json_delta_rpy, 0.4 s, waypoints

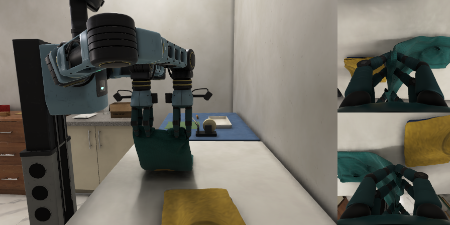R 400 -205 983, 0 -1 -100, -18 -98 1, 0, tips 18 -4 132, 19 10 132, -19 21 130, -19 2 128. L 274 -182 983, -1 -2 -100, 17 98 -2, 2, tips 18 9 129, 19 -10 129, -19 -16 130, -19 3 130. Base. Camera 310 -958 1173, 6 98 -17, 100 -7 -3

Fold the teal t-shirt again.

{"right": {"position": {"x": -0.8, "y": -2.6, "z": 19.3}, "rotation": {"roll": -0.9, "pitch": 0.3, "yaw": 0.0}, "thumb": {"thumb_x": 0.1, "thumb_y": 30.3, "thumb_z": -20.4}, "index": {"index_x": 0.0, "index_y": -41.7, "index_z": -32.8}, "middle": {"middle_x": 0.0, "middle_y": -38.2, "middle_z": -22.0}, "ring": {"ring_x": 0.0, "ring_y": 32.5, "ring_z": -28.2}}, "left": {"position": {"x": -0.3, "y": -2.9, "z": 19.6}, "rotation": {"roll": -0.9, "pitch": -0.1, "yaw": 0.0}, "grip": 0.00, "thumb": {"thumb_x": 0.1, "thumb_y": -22.7, "thumb_z": -13.8}, "index": {"index_x": 0.0, "index_y": 34.8, "index_z": -24.9}, "middle": {"middle_x": 0.0, "middle_y": 37.0, "middle_z": -24.2}, "ring": {"ring_x": 0.0, "ring_y": -34.7, "ring_z": -28.8}}, "base": {"forward": 0.0, "left": 0.1, "turn_left": 0.0}}
